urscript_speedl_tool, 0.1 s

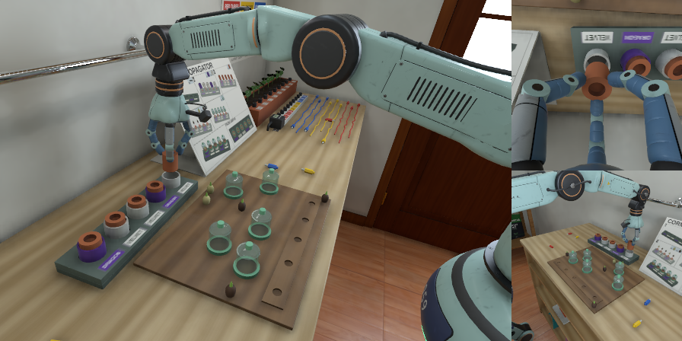R -172 363 690, -2 100 1, -74 -1 -67, 31, tips 0 -23 147, 20 12 146, -21 12 146. Base. Camera 481, 5 49 87, 99 -11 0

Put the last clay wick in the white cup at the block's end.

speedl(in_tool([0.002, 0.001, 0.058, 0.00, 0.00, 0.00]), a=5)
rq_move(225)
set_thumb([0.000, 0.000, 0.000])
set_index([0.000, 0.000, 0.000])
set_middle([0.000, 0.000, 0.000])
set_base([0.000, 0.000, 0.00])
